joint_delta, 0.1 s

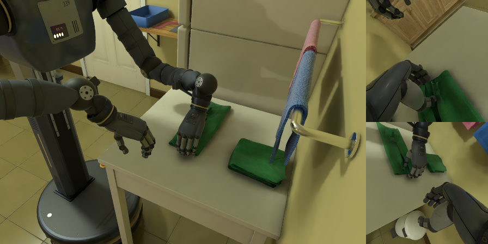R joints 88 54 -110 124 -132 44 -132, 458 -130 928, 1 0 -100, 77 64 0, 34, tips 15 22 124, 21 71 125, 4 71 125, -12 71 122, -28 74 109. L joints 31 8 -23 79 49 -91 -64, 523 64 817, 0 7 -100, 0 100 7, 41, tips 15 -19 124, 21 -75 125, 4 -75 125, -12 -75 122, -27 -78 109. Torso joints 733. Base. Camera 802 -524 1422, -36 71 -61, 88 47 4

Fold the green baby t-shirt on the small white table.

R500500500499501500500501t500501500i500500500m500500500r500500500l500499500 L499500500495500503497501t500499500i500500500m500500500r500500500l500501500
